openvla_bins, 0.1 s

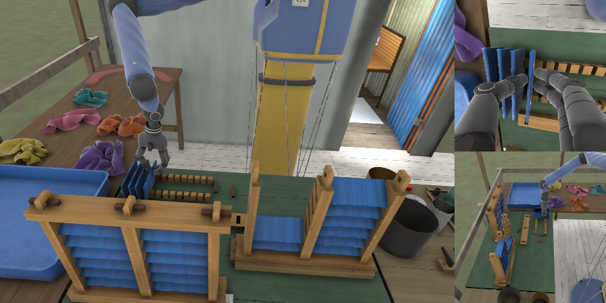R -305 65 1125, -17 79 59, 98 17 7, 11, tips 0 -16 176, 15 17 178, -15 18 178. Base. Camera 1613, 4 -80 -59

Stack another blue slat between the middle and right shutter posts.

128 128 128 128 128 128 6 128 129 128 128 128 128 128 128 128 128 128 128
